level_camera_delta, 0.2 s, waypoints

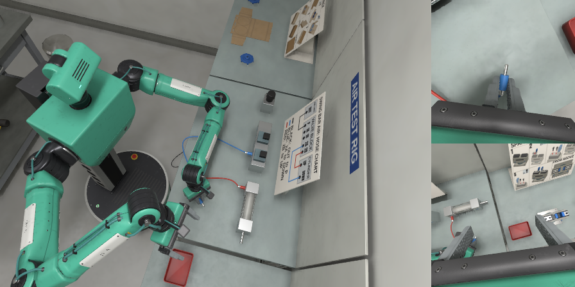R -20 855 134, 50 85 -18, -35 0 -94, 110. L 20 1250 356, 17 96 -23, -81 0 -59, 14. Base. Camera 2177, 7 89 46, 100 -7 0

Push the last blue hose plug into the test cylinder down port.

R500500500500500500500 L503495497500497500486 B500500500
